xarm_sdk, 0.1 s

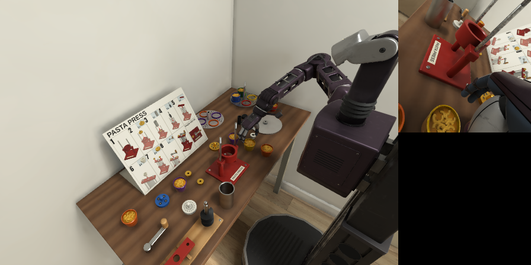R 383 -59 75, 0 0 -100, 30 95 0, 67, tips 12 -1 104, 20 79 106, 5 79 105, -8 34 55, -18 33 50. Base. Camera 0 574 739, 58 -49 -65, -70 -71 -8
arm.set_servo_cartesian([383.4, -59.4, 74.9, -180.0, 0.0, 162.3])
arm.set_gripper_position(710)
arm.move_thumb(12.4, -0.7, 104.4)
arm.move_index(20.4, 79.1, 105.5)
arm.move_middle(5.1, 79.3, 105.5)
arm.move_ring(-8.5, 33.6, 55.2)
arm.move_little(-18.3, 32.8, 49.8)
base.move(0.0, 0.0, 0.0)

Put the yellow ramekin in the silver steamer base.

arm.set_servo_cartesian([382.9, -59.5, 72.7, -180.0, 0.0, 162.3])
arm.set_gripper_position(708)
arm.move_index(20.4, 79.3, 105.5)
arm.move_middle(5.1, 79.5, 105.5)
arm.move_ring(-8.6, 33.8, 54.4)
arm.move_little(-17.9, 33.3, 49.5)
